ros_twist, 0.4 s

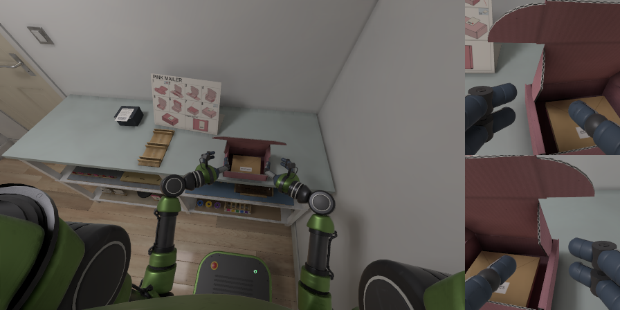R 505 -126 989, 90 23 -37, 24 -97 0, 45, tips 0 -31 146, 12 31 147, -12 30 147. L 505 116 989, 90 -22 -37, -24 -97 0, 44, tips 0 31 146, 12 -30 146, -12 -30 146. Base. Head 7 54. Camera 101 9 1586, 58 7 -81, 12 -99 0

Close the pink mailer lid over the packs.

right_twist: {linear: {x: 0.080, y: 0.009, z: 0.177}, angular: {x: -0.18, y: 0.56, z: -0.12}}
right_gripper: {position: 0.045}
right_thumb: {thumb_x: 0.000, thumb_y: 0.000, thumb_z: 0.000}
right_index: {index_x: 0.000, index_y: 0.000, index_z: 0.000}
right_middle: {middle_x: 0.000, middle_y: 0.000, middle_z: 0.000}
left_twist: {linear: {x: 0.079, y: -0.007, z: 0.177}, angular: {x: 0.18, y: 0.57, z: 0.13}}
left_gripper: {position: 0.045}
left_thumb: {thumb_x: 0.000, thumb_y: 0.000, thumb_z: 0.000}
left_index: {index_x: 0.000, index_y: 0.000, index_z: 0.000}
left_middle: {middle_x: 0.000, middle_y: 0.000, middle_z: 0.000}
cmd_vel: {linear: {x: 0.000, y: 0.000}, angular: {z: 0.000}}
head: {pan: 0.00, tilt: 0.00}
